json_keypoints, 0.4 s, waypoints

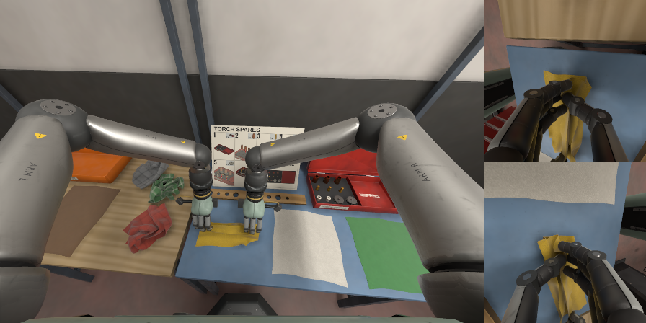R 395 -39 45, -34 3 -94, -94 9 34, 0, tips 0 -8 145, 23 -1 145, 0 9 148, -23 2 146. L 407 146 44, -33 4 -94, 94 -9 -34, 0, tips 0 5 144, 23 1 145, 0 -11 150, -23 -2 146. Base. Head 0 45. Camera 137 0 670, 70 0 -71, 0 -100 0
{"right": {"points": [435.6, -42.0, 157.6, 404.3, -39.4, 41.4, 385.6, -37.7, 48.2], "thumb": [0.0, -7.8, 144.8], "index": [23.0, -1.5, 145.4], "middle": [0.0, 9.3, 147.9], "ring": [-23.0, 1.5, 145.7]}, "left": {"points": [446.5, 141.7, 157.0, 415.9, 145.4, 40.6, 397.1, 147.1, 47.3], "thumb": [0.0, 4.8, 144.3], "index": [23.0, 1.2, 145.4], "middle": [0.0, -11.4, 149.5], "ring": [-23.0, -1.6, 145.8]}, "base": [0.0, 0.0, 0.000], "head": [0.000, 0.786]}

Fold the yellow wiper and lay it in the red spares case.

{"right": {"points": [442.1, -40.8, 145.4, 400.9, -38.4, 32.2, 382.9, -36.7, 40.6], "thumb": [0.0, -2.6, 142.7], "index": [23.0, -1.6, 145.5], "middle": [0.0, 0.7, 144.6], "ring": [-23.0, 1.2, 146.0]}, "left": {"points": [450.7, 141.9, 144.7, 411.3, 146.2, 31.0, 393.1, 147.9, 39.2], "thumb": [0.0, 0.6, 142.8], "index": [23.0, 2.2, 145.4], "middle": [0.0, -0.4, 145.4], "ring": [-23.0, -1.2, 145.7]}}
